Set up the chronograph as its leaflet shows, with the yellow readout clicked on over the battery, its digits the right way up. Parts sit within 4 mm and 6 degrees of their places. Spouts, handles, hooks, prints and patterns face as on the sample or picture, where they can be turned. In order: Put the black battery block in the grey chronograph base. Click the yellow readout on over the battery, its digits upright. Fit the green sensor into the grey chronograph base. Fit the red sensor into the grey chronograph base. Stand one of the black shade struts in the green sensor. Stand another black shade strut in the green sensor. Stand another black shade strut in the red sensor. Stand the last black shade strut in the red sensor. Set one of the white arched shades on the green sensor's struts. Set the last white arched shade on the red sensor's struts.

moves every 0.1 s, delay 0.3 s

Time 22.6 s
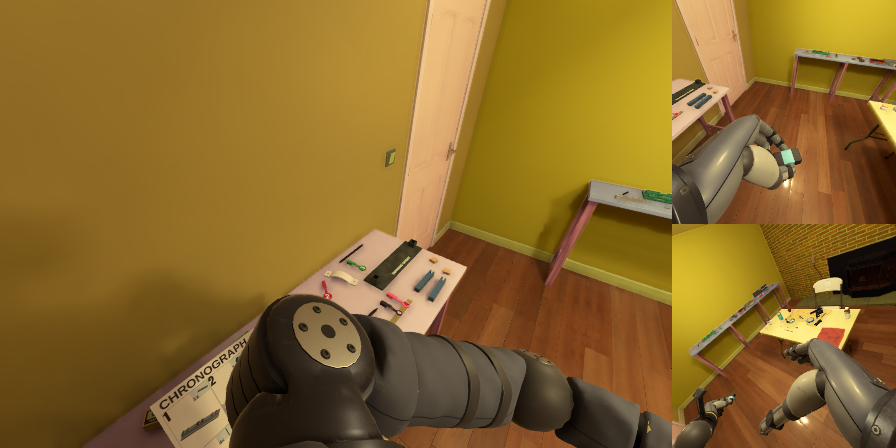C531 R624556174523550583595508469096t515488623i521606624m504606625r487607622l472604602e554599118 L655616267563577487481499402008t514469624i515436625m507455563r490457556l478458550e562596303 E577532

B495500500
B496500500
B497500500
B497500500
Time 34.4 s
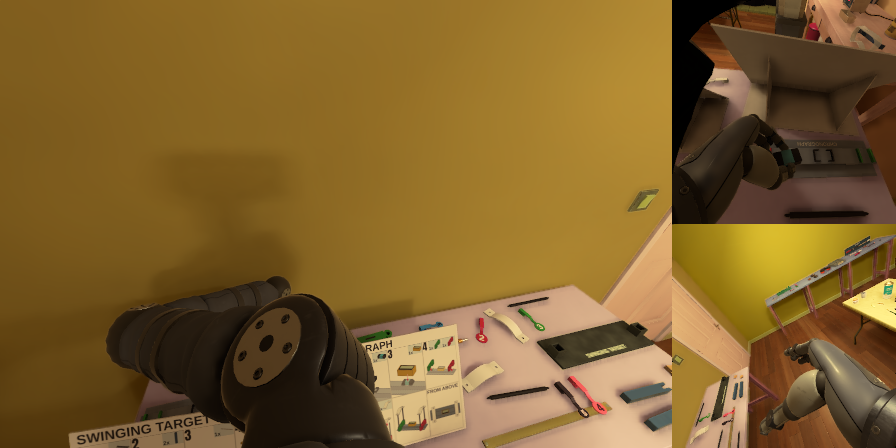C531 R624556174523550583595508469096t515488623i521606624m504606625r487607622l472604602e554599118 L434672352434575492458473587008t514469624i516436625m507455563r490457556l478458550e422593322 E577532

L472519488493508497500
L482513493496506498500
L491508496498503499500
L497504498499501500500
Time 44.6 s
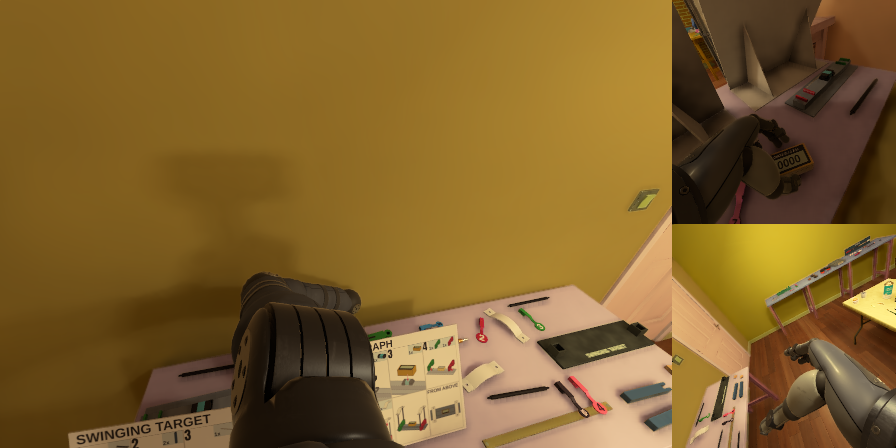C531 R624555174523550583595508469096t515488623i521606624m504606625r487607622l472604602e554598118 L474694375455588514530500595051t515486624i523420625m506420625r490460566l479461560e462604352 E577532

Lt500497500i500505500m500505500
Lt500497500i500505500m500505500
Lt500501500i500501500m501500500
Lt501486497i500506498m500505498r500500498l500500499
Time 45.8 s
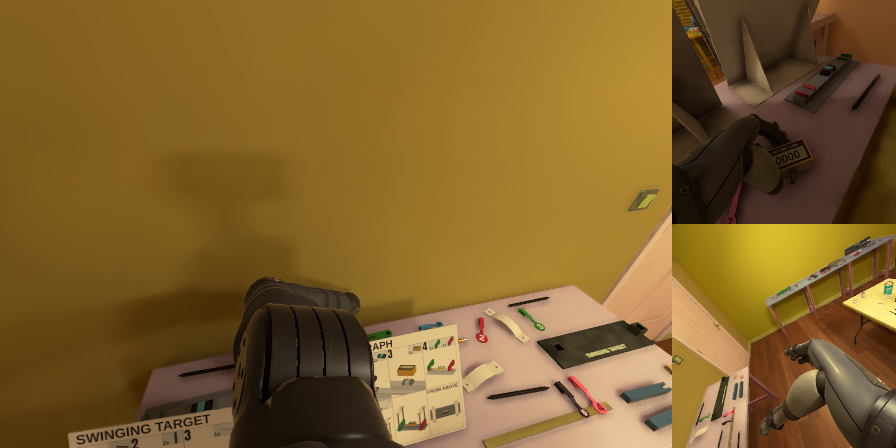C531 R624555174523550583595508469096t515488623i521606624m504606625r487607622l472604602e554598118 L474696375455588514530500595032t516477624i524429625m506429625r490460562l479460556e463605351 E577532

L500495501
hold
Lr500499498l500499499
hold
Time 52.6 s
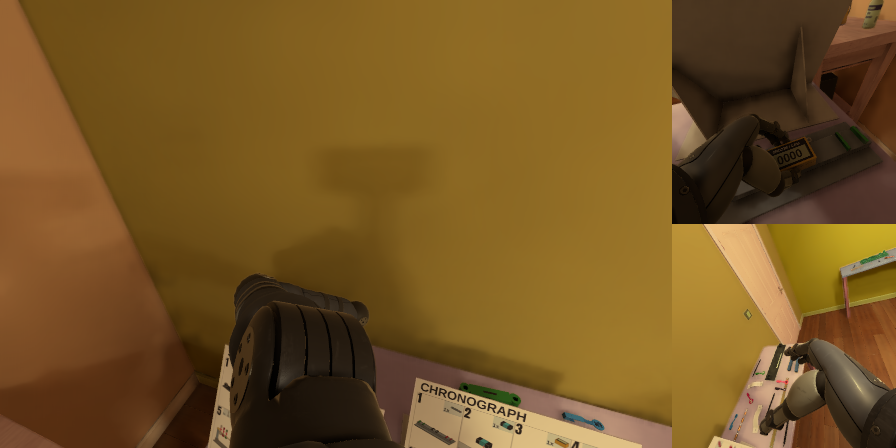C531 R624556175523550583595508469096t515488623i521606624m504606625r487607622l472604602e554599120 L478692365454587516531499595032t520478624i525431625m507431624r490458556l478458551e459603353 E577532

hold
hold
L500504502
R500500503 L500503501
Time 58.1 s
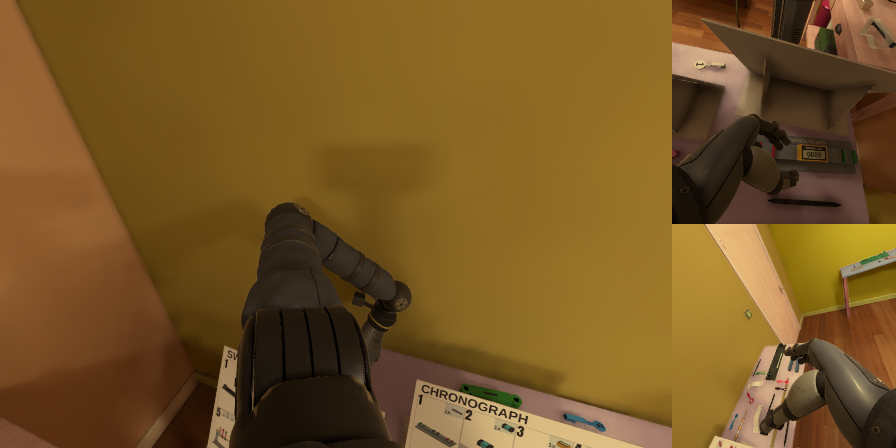C531 R624556175523550583595508469096t515488623i521606624m504606625r487607622l472604602e554599118 L502664361436569535497453588039t515480625i523426626m506426626r490460566l478461560e474572368 E577532

L521487498512486495500
L520488499511486494500
L519489499510486493500
L518489499510486492500
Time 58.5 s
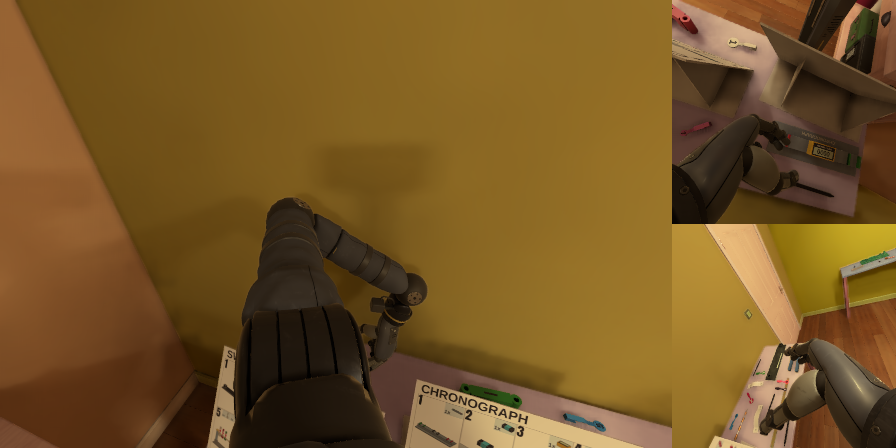C531 R624556174523550583595508469096t515488623i521606624m504606625r487607622l472604602e554599118 L511657360432565535477437574039t515480625i523426626m506426626r490460566l478461560e475569369 E577532

L517490499509485492500
L517490499508485491500
L517491499507485491500
L516492499506485490500
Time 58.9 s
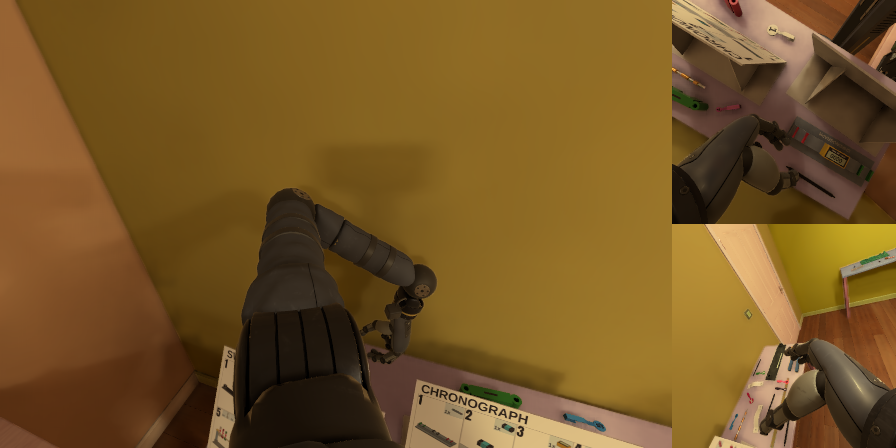C531 R624556174523550583595508469096t515488623i521606624m504606625r487607622l472604602e554599118 L520652359433568529453430554039t515480625i523426626m506426626r490460566l478461560e476563370 E577532

L515492500505485490500
L514493500505485490500
L514494500504485489500
L514494500502485488500
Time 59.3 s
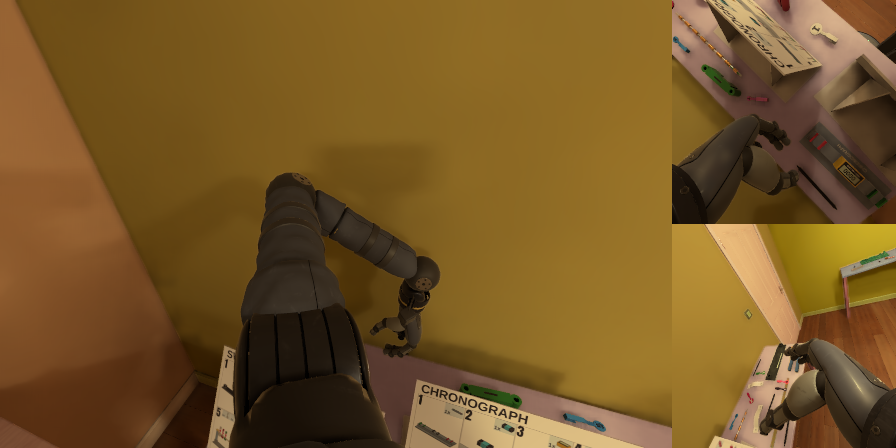C531 R624556174523550583595508469096t515488623i521606624m504606625r487607622l472604602e554599118 L527649359437574522435433536039t515480625i523426626m506426626r490460566l478461560e476557370 E577532

L513494500501485488500
L513495500501485489500
L513496500501485489500
L512497500499485488500
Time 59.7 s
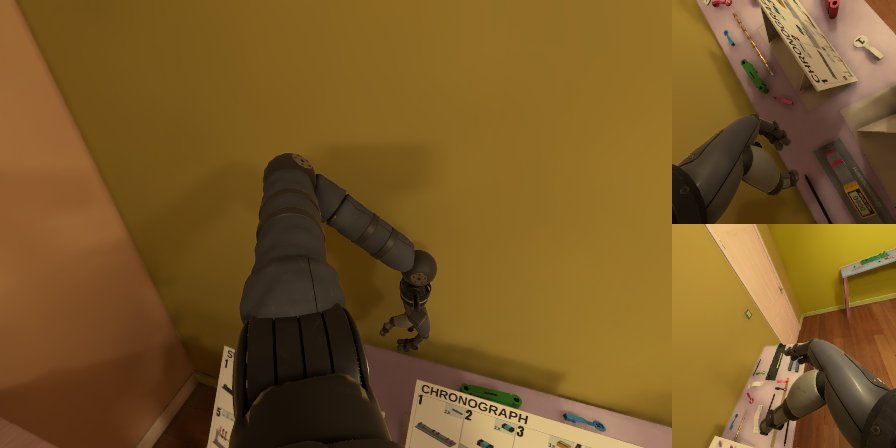C531 R624556175523550583595508469096t515488623i521606624m504606625r487607622l472604602e554599118 L534646358447584511417446513039t515480625i523426626m506426626r490460566l478461560e477545369 E577532

L511497500498485488500
L511498500498485488500
L511498500498485488500
L511499500497485489500
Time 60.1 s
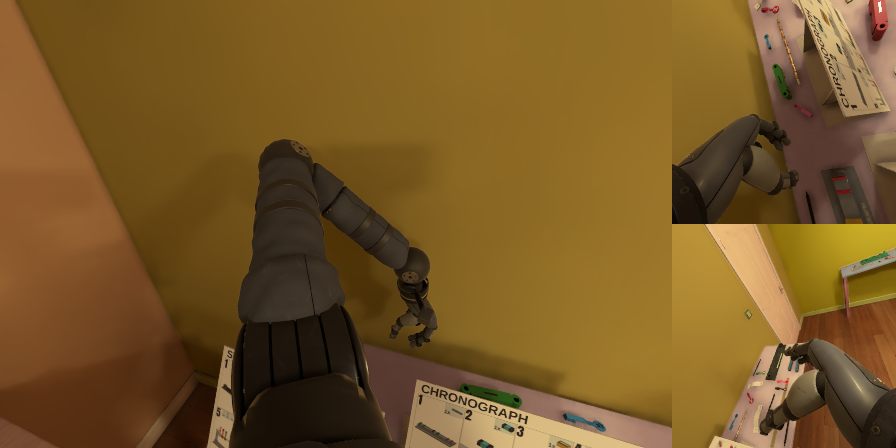C531 R624556175523550583595508469096t515488623i521606624m504606625r487607622l472604602e554599118 L540645358460592501408460496039t515480625i523426626m506426626r490460566l478461560e476541368 E577532

L511500501495486489500
L511501501495486489500
L511502500495485489500
L511503499494485489500
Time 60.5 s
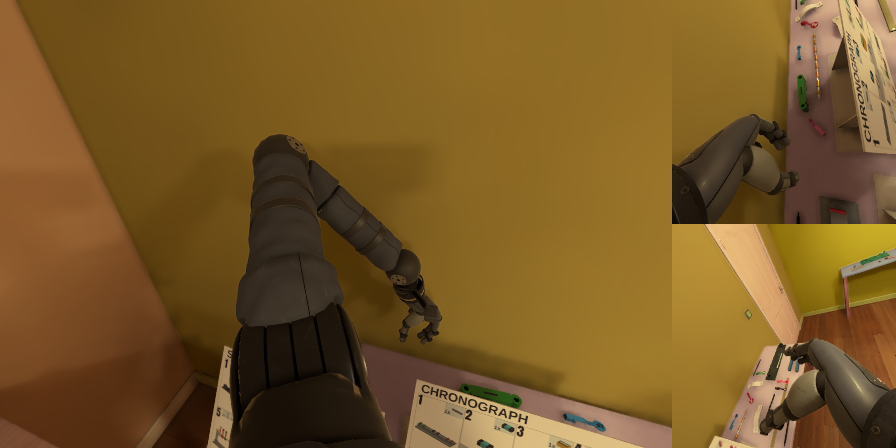C531 R624556175523550583595508469096t515488623i521606624m504606625r487607622l472604602e554599118 L546644357478597490406476476039t515480625i523426626m506426626r490460566l478461560e474539367 E577532

L511503500494485489500
L511504500493485490500
L512506500493485491500
L513508500493484491500
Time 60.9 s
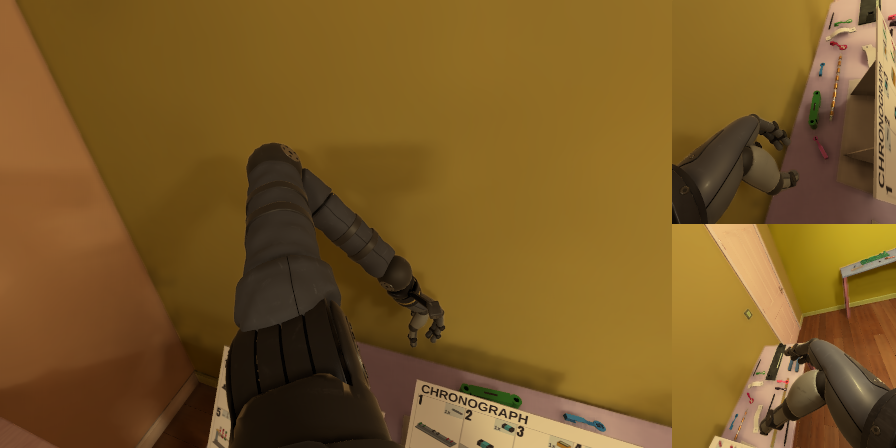C531 R624556174523550583595508469096t515488623i521606624m504606625r487607622l472604602e554599118 L551645357498598478411488457039t515480625i523426626m506426626r490460566l478461560e471542367 E577532

L513509500492484492500
L513510500492484493500
L514513499493483495500
L516515498493482496500
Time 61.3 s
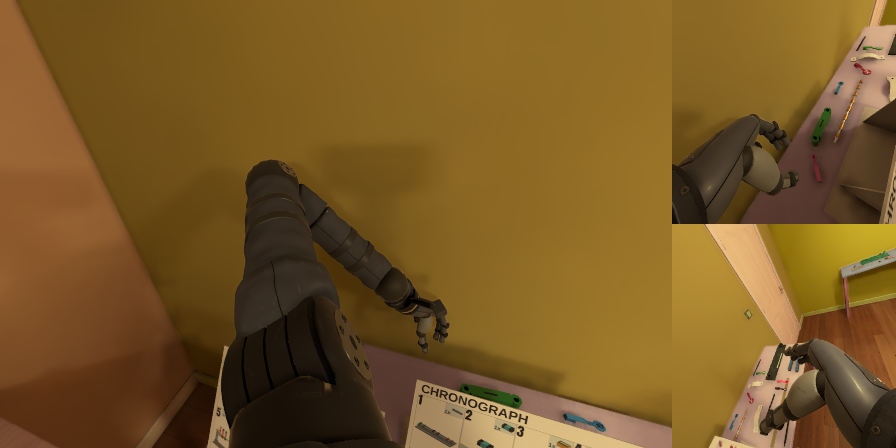C531 R624556174523550583595508469096t515488623i521606624m504606625r487607622l472604602e554599118 L557648357517594469422494438039t515480625i523426626m506426626r490460566l478461560e469550368 E577532

L518518498494482498500
L519522498496482501500
L521526497497481504500
L523530496499482506500
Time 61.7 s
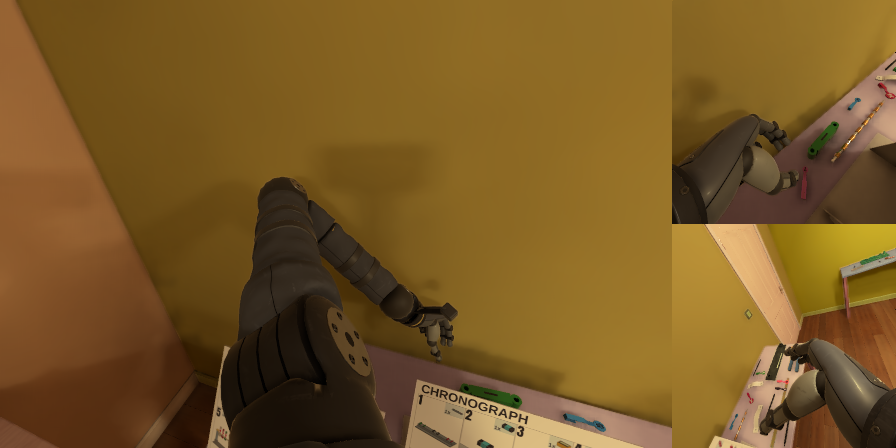C531 R624556174523550583595508469096t515488623i521606624m504606625r487607622l472604602e554599118 L565654356532588466440491421039t515480625i523426626m506426626r490460566l478461560e473559369 E577532

L525535494500484508500
L527539493501487509500
L524535494502491507500
L519527496502495504500
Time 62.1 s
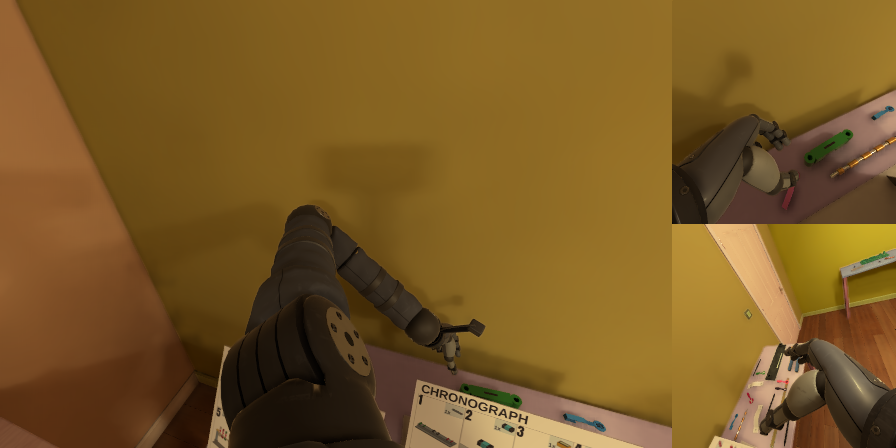C531 R624556174523551583595508469096t515488623i521606624m504606625r487607622l472604602e554599118 L574667355535589472464485408039t515480625i523426626m506426626r490460566l478461560e484573369 E577532

L511517498501498502500
L505509498e510505497
L502504499
L502502500
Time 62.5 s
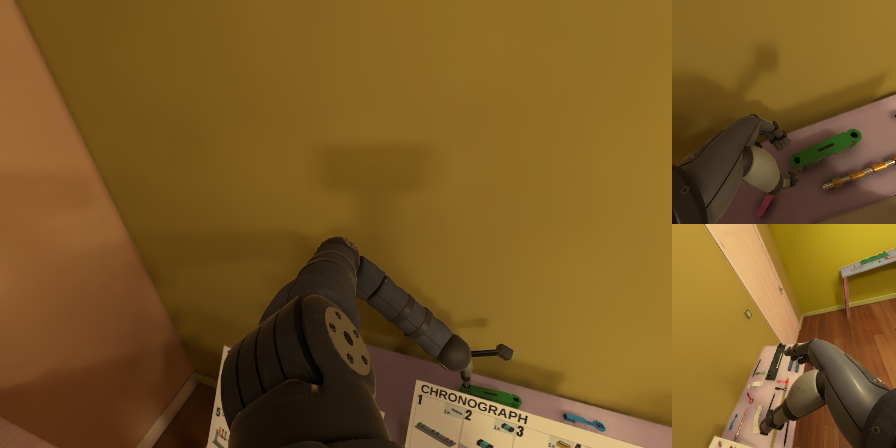C531 R624556174523551583595508469096t515488623i521606624m504606625r487607622l472604602e554599118 L584681352530593477477484404039t515480625i523426626m506426626r490460566l478461560e498590364 E577532

L501501500
hold
hold
hold
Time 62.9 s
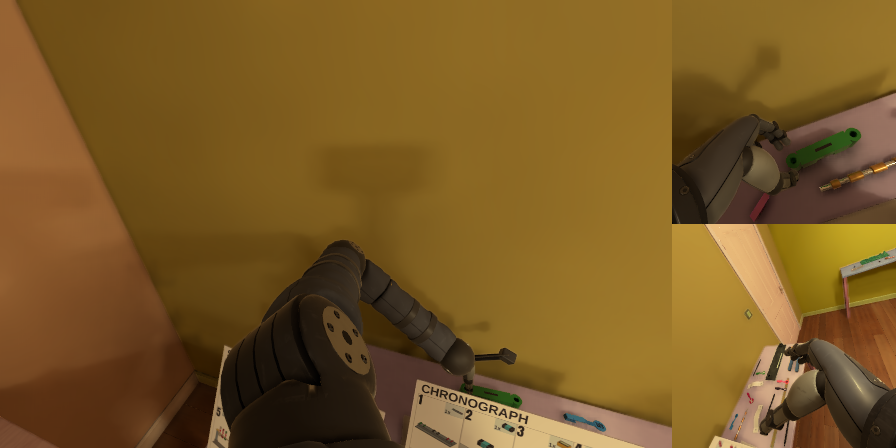C531 R624556175523550583595508469096t515488623i521606624m504606625r487607622l472604602e554599118 L585683352530593477477484404039t515480625i523426626m506426626r490460566l478461560e501591363 E577532

L507503499
L514508497
L517515496
L516520496
L510519497
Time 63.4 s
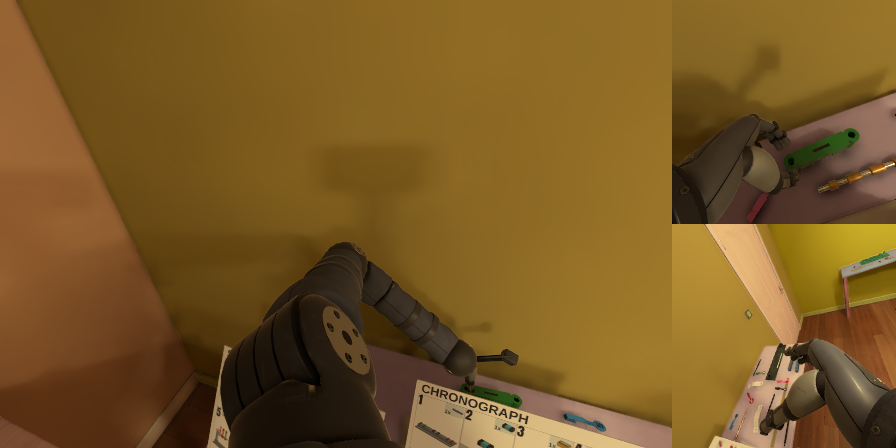C531 R624555174523550583595508469096t515488623i521606624m504606625r487607622l472604602e554599118 L587684352530593477477484404039t515480625i523426626m506426626r490460566l478461560e503592363 E577532

L503515499501500500500t500495500i500505500m500505500
L499509500t500494500i500506500m500506500
L499504500t500494500i500506500m500506500
Lt500495500i500507500m500506500
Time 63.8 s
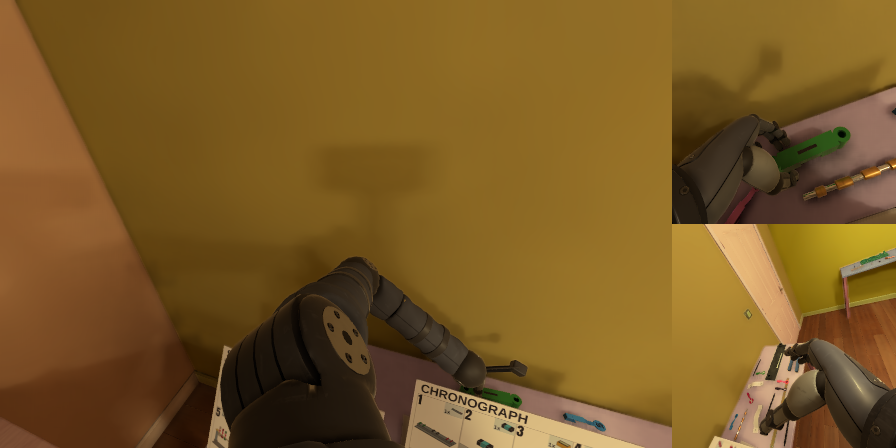C531 R624556175523550583595508469096t515488623i521606624m504606625r487607622l472604602e554599118 L592691350530593477477484404039t515480625i523426626m506426626r490460566l478461560e508598358 E577532

Lt500495500i500506500m500506500
Lt500500499i500507500m500501500
Lt501486496i499507498m500506497r500500498l501500498
Lt503471489i498512495m499512494r500500497l501500497
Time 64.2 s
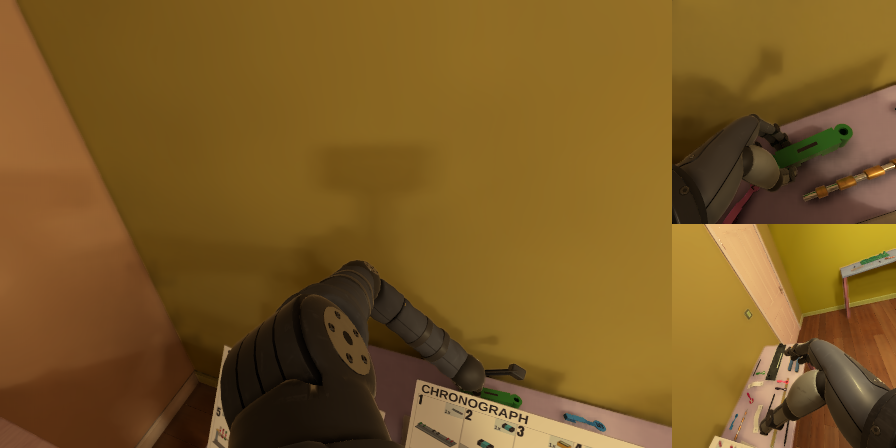C531 R624555174523550583595508469096t515488623i521606624m504606625r487607622l472604602e554599118 L592693350530593478477485404025t515474625i523434626m506433626r490460566l478461560e509600357 E577532

Lt505461483i498517492m499517492r500500497
Li498518493r500500497l501500497
Lt505464484m500517492r500500497
L500496500i497519493r500500497l501500498
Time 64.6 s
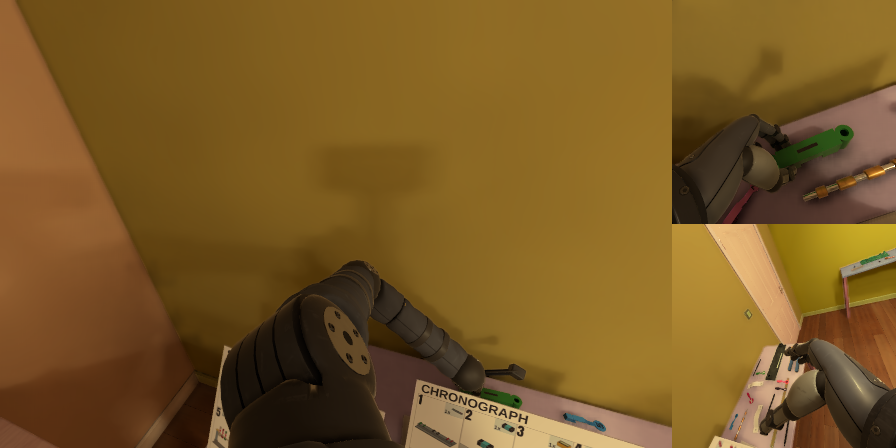C531 R624556174523550583595508469096t515488623i521606624m504606625r487607622l472604602e554599118 L592693350530593478477485404021t515472624i523436626m506435625r490460564l479461558e509600357 E577532

L500492500r500500497l500500498
L500487501
L500486500r500499497l500500498
L500489500
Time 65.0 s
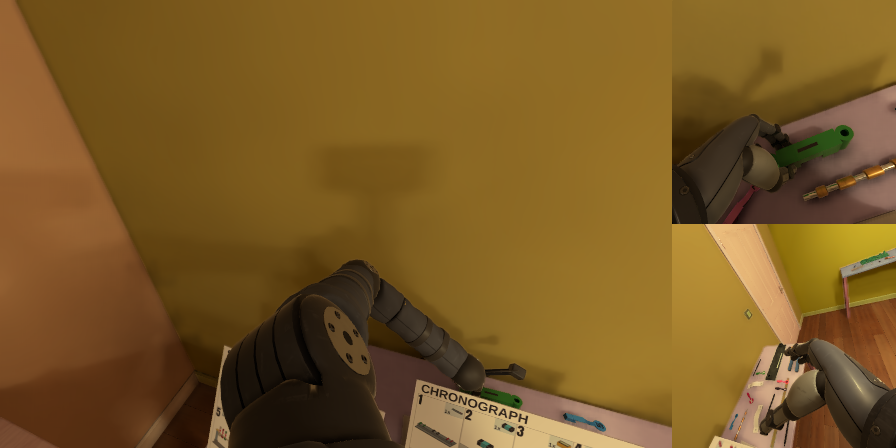C531 R624556174523550583595508469096t515488623i521606624m504606625r487607622l472604602e554599118 L592692350529593478477485404020t515471624i524436625m507435625r490460561l480461555e509600358 E577532

L500494500
Lm498518492r499499498l500499499
hold
hold
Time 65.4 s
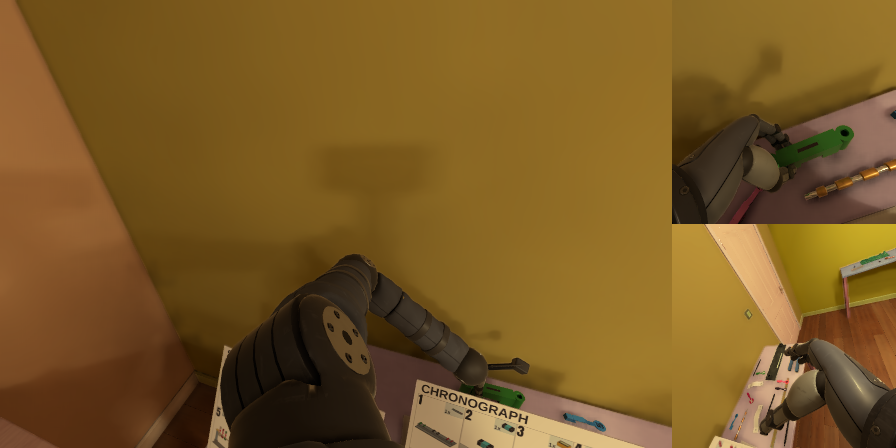C531 R624556174523550583595508469096t515488623i521606624m504606625r487607622l472604602e554599118 L592688350529593478477485404020t515471624i524436625m507435625r490459558l479461553e507597359 E577532

L497490501r500499499l500499499
L492481503500501500500
L481474507499502500500e481477514
L470472510499504500500e472469517
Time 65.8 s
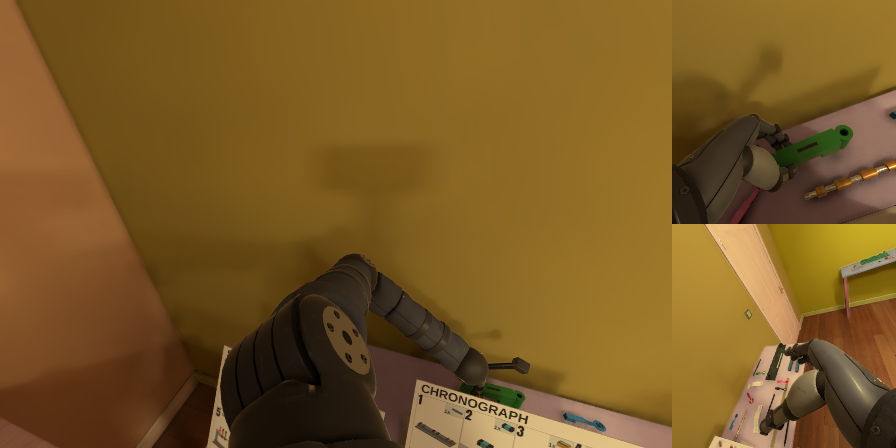C531 R624556174523550583595508469096t515488623i521606624m504606625r487607622l472604602e554599118 L592687350529593478477485404020t515471624i524436625m506435625r490458557l479460552e507597359 E577532

L462474513499506499500e463464517
L457477513498508499500
L454479512498509501500
L454481511498511502500
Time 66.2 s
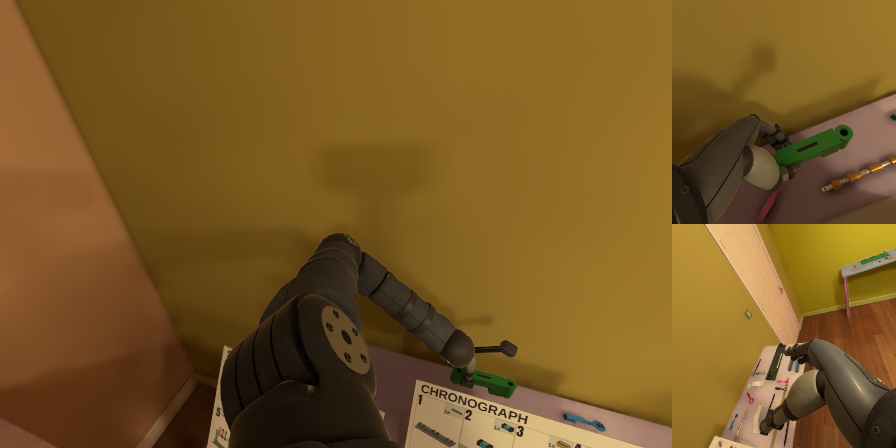C531 R624556174523550583595508469096t515488623i521606624m504606625r487607622l472604602e554599118 L582676354529593476472484405020t515471624i524436625m506435625r490458556l478459551e499588365 E577532

L456484510499513503500
L458485508499515505500
L464488504499516507500
L471490501500516509500
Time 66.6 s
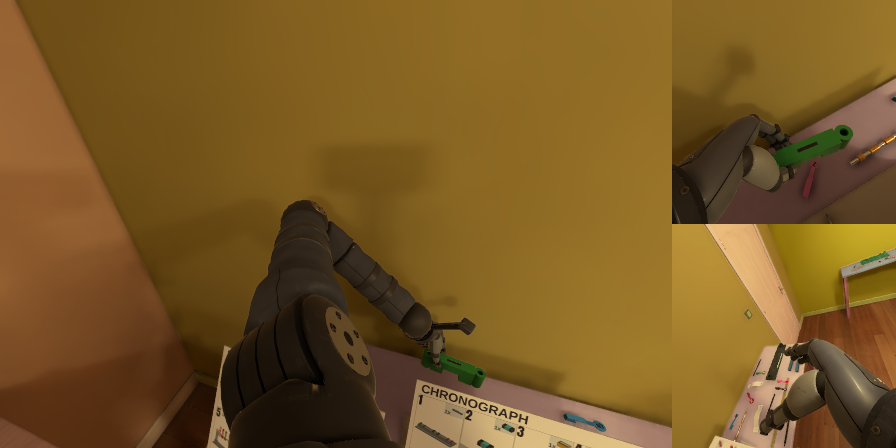C531 R624556174523550583595508469096t515488623i521606624m504606625r487607622l472604602e554599118 L560666360522593470456481412020t515471624i524436625m506435625r490458556l478459551e479567370 E577532

L479493499501515510500
L484494498501514511500
L488495496501514511500
L492496494501514512500
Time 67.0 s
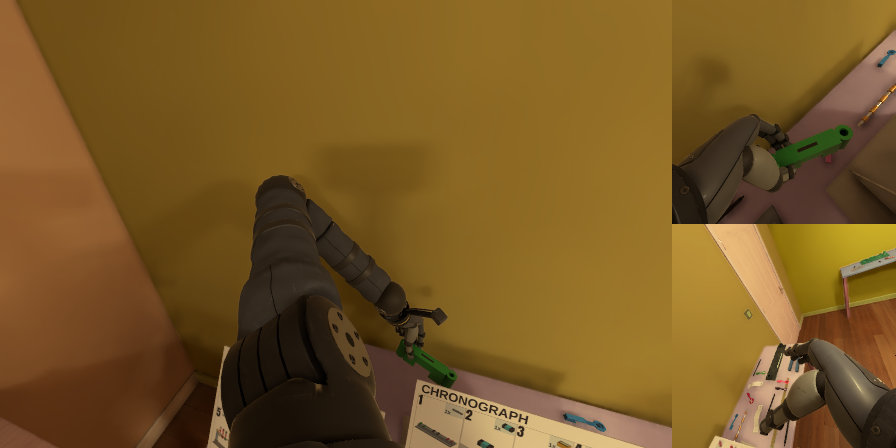C531 R624556174523550583595508469096t515488623i521606624m504606625r487607622l472604602e554599118 L547662361505594467441476423020t515471624i524436625m506435625r490458556l478459551e472558369 E577532

L496497493500513513500
L498499493500513513500
L501499493500513513500
L503499492500512513500
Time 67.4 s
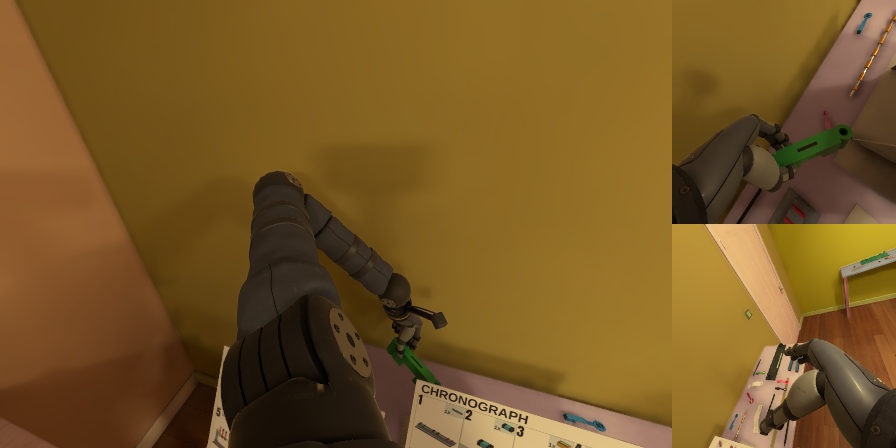C531 R624556175523550583595508469096t515488623i521606624m504606625r487607622l472604602e554599118 L541660359481593470432465435020t515471624i524436625m506435625r490458556l478459551e471555369 E577532

L505500491500511514500
L507501491500510514500
L508502491500509513500
L508502493500508511500
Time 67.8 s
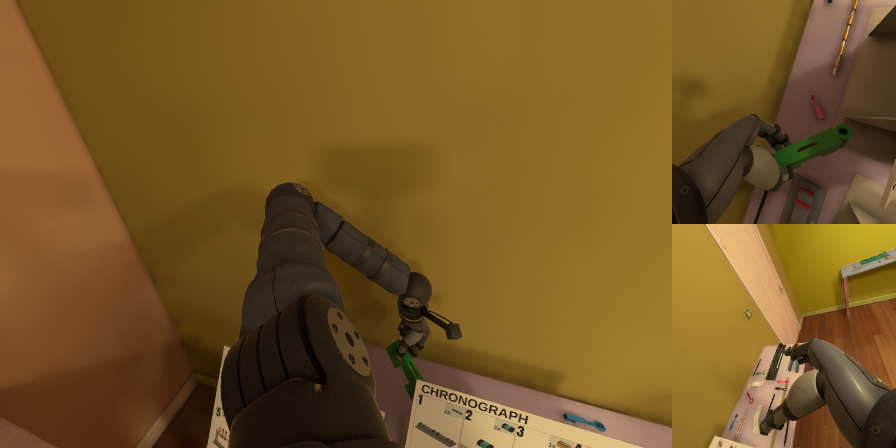C531 R624556174523550583595508469096t515488623i521606624m504606625r487607622l472604602e554599118 L541660355458587475429451449020t515471624i524436625m506435625r490458556l478459551e476561369 E577532

L506501495500506508500
L504500496500503505500
hold
hold
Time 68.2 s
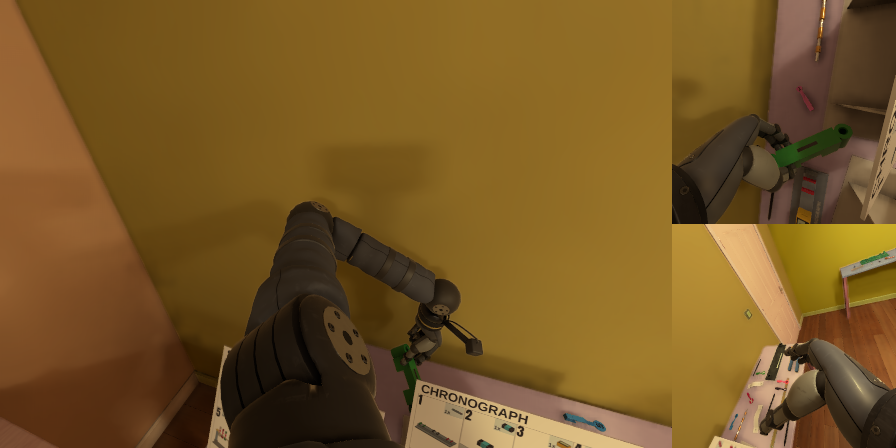C531 R624556174523551583595508469096t515488623i521606624m504606625r487607622l472604602e554599118 L543660352439578482434438458020t515471624i524436625m506435625r490458556l478459551e484572370 E577532

L499500500500500500500
hold
Lt504465485i496520492r500499500l500499500
hold
B500500503
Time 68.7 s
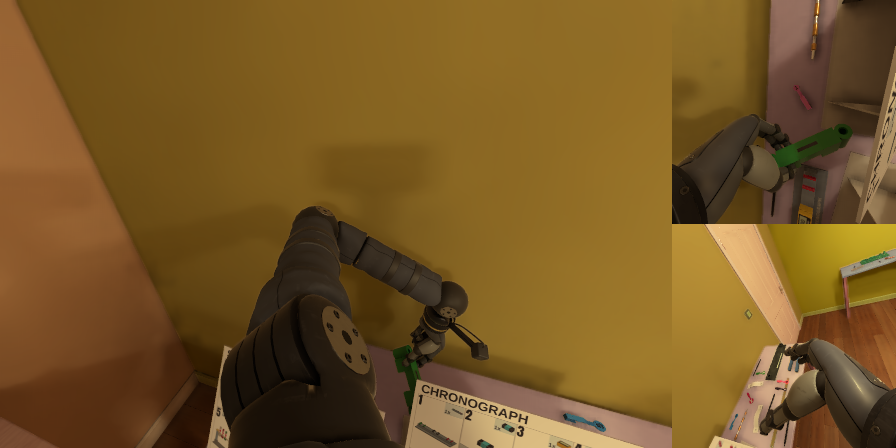C531 R624556174523550583595508469096t515488623i521606624m504606625r487607622l472604602e554599118 L544660352437576483435436459020t515471624i524436625m506435625r490458556l478459551e487574369 E577532

B500500514
B500500529
R500500502 L499500501 B500500544
L499500502 B500500555
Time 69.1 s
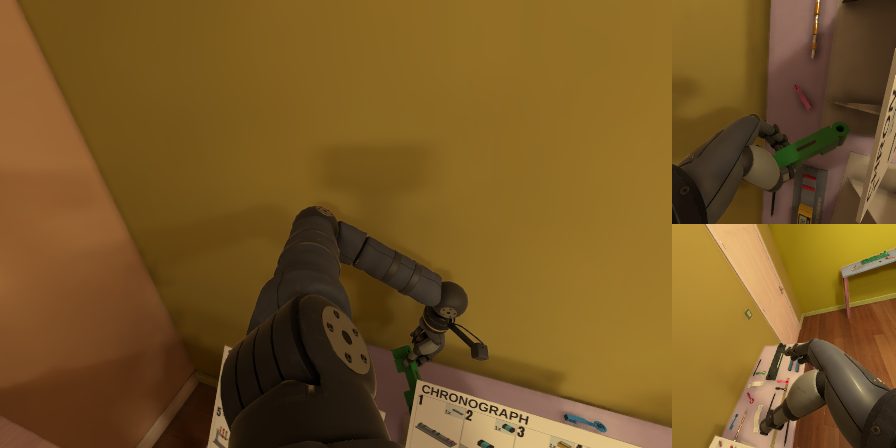C531 R624556174523550583595508469096t515488623i521606624m504606625r487607622l472604602e553599118 L544660352437576483435436459020t516471624i522435625m506436625r490457556l478458551e488574369 E577532

B500500563
R500499501 L499500501 B500500568
B500500571
B500500571
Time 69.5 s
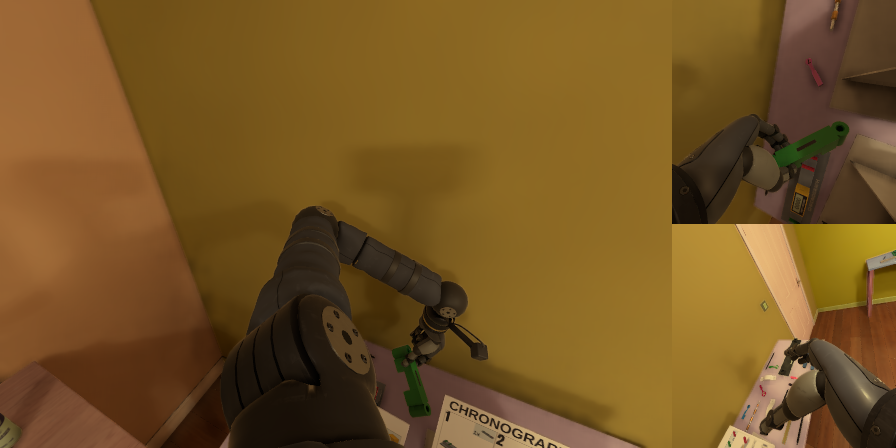C531 R624556175523550583595508469096t515488623i521606624m504606625r487607622l472604602e551599116 L544660352437576483435436459020t516471624i522435625m506436625r490457556l478458551e491574369 E577532

R499500500 Lt502465485m500516493 B500500566
B500500559
B500500549
B500500537
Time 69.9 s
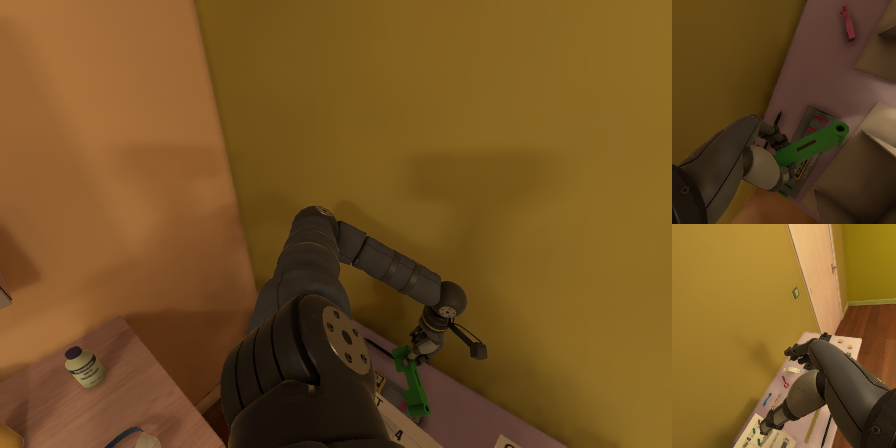C531 R624556175523550583595508469096t515488623i521606624m504606625r487607622l472604602e551598116 L543660352437576483435436459020t516471624i522435625m506436625r490457556l478458551e491574369 E577532

R500500497 B500500522
L501499498
R499500497 L502499498
hold
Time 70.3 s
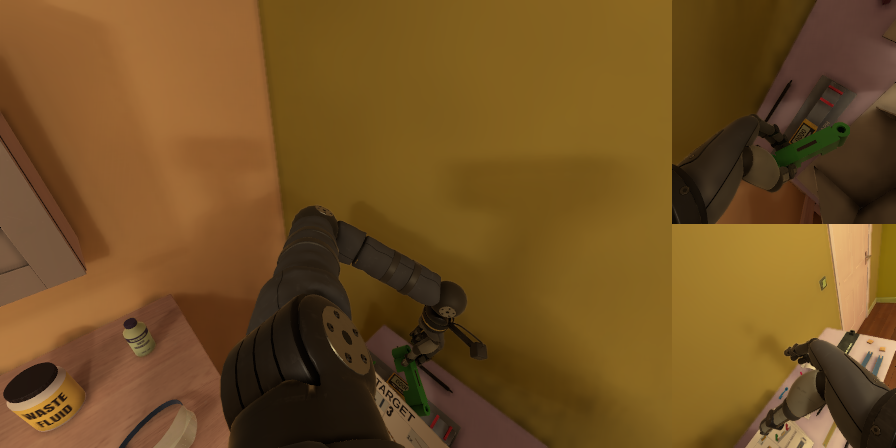C531 R624556175523551583595508469096t515488623i521606624m504606625r487607622l472604602e553599117 L543661352437576483435436459020t516471624i522435625m507436625r490457556l478458551e488574369 E577532

hold
R500500501 Lt501465485
hold
hold
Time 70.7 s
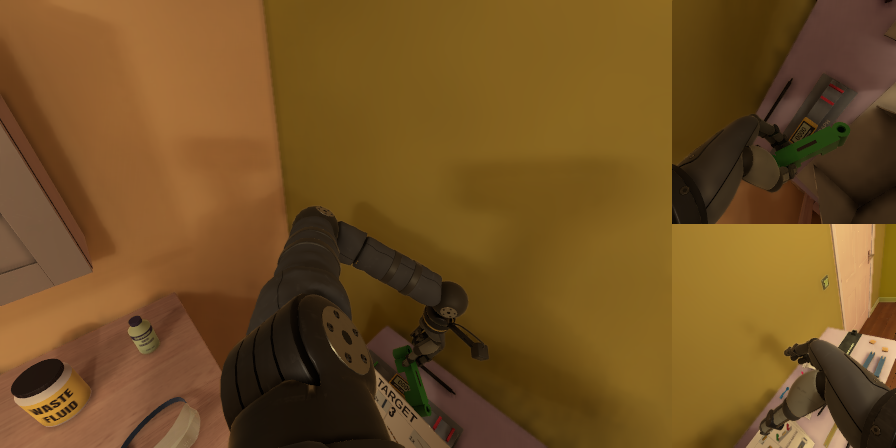C531 R624556174523550583595508469096t515488623i521606624m504606625r487607622l472604602e554599118 L544660352437576483435436459020t516471624i522435625m507436625r490457556l478458551e487574370 E577532

hold
L498505503496500500500
L496511507492500500500
L494516512488501499500
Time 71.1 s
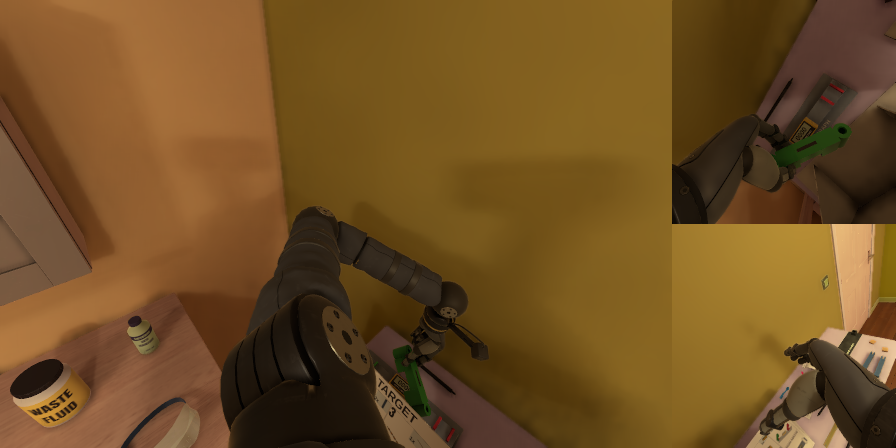C531 R624556174523551583595508469096t515488623i521606624m504606625r487607622l472604602e554599118 L544660352437576483435436459020t515471624i522436625m507435625r490457556l478458551e487574369 E577532

L493519515485502498500
L491520517484502496500
L491519518484503494500
L491516518484505493500
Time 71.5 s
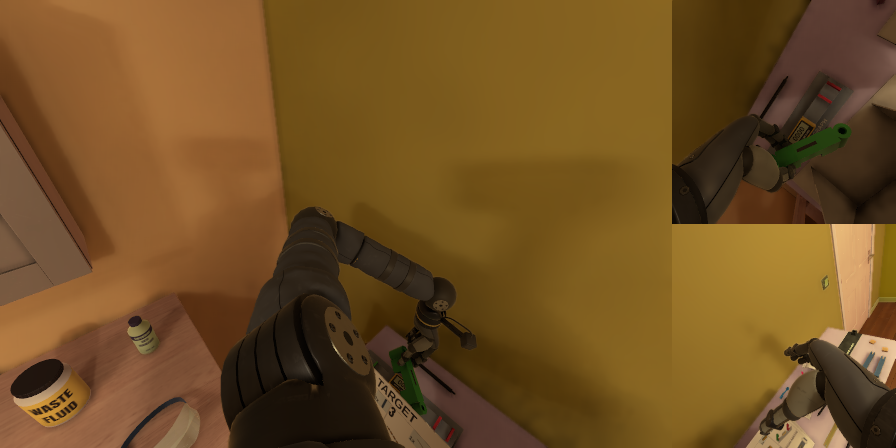C531 R624556175523550583595508469096t515488623i521606624m504606625r487607622l472604602e554599118 L542666355437573474434432469020t515471624i522436625m507435625r490457556l478458551e487574369 E577532

L491513517485506491500
L491509517488507489500
L491506516489509488500
L492504514491510487500
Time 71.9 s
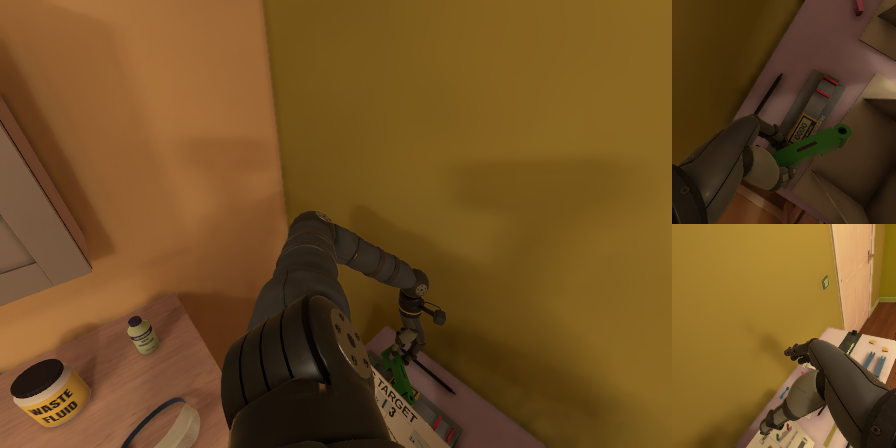C531 R624556175523550583595508469096t515488623i521606624m504606625r487607622l472604602e554599118 L538674362441570459427432490020t515471624i522436625m507435625r490457556l478458551e486577369 E577532

L493501512493511487500
L493499511494512488500
L494497510495513488500
L494496508496514488500
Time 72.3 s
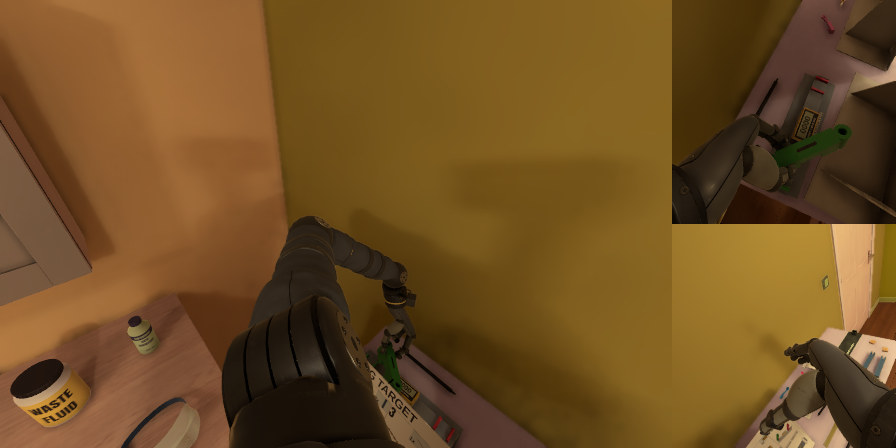C531 R624556174523550583595508469096t515488623i521606624m504606625r487607622l472604602e554599118 L535677369449574456416447510020t514471624i522436625m507435625r490457556l478458551e485579368 E577532

L495495507498514488500
L495494507499514489500
L495494507499515489500i499520493m498518492
L496495505499515489500
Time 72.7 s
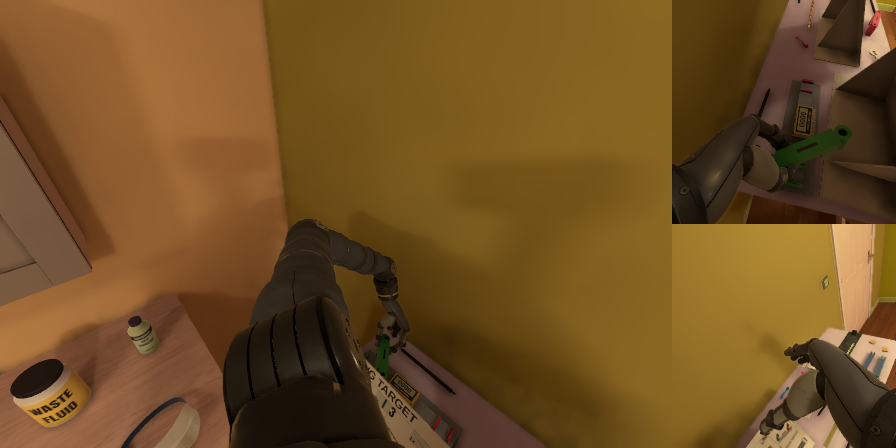C531 R624556175523550583595508469096t515488623i521606624m504606625r487607622l472604602e554599118 L533676373454580460412464530020t514471624i522436625m507435625r490457556l478458551e484581368 E577532

L496496504500515490500
L497497504501515491500
L497500504502515491500
L497509502501514492500
